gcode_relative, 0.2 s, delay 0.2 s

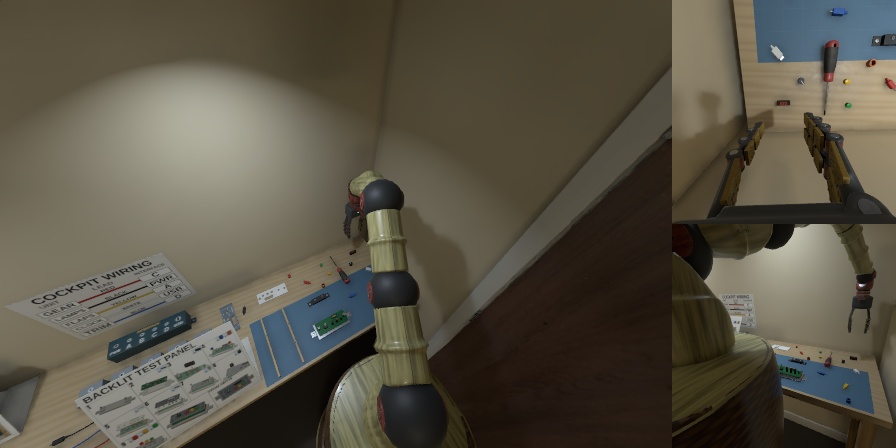R 747 -279 1040, 0 0 -100, -9 100 0, 64. Base. Camera 56 153 1902, 64 -30 -71, -43 -90 0

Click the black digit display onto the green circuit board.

G91 G1 X-0.2 Y-0.3 Z-15.1
